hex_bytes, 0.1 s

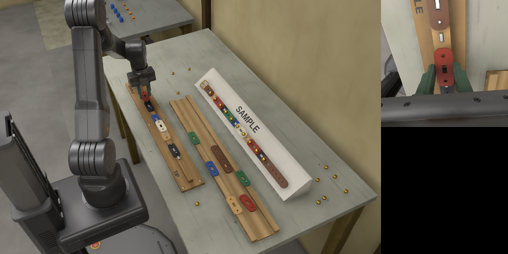R -250 961 1198, 0 100 0, 91 0 40, 29. Base. Camera 1020, -4 70 71, 100 5 0

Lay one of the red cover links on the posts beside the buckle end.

80080282B80F7FF7F2FFF800800800
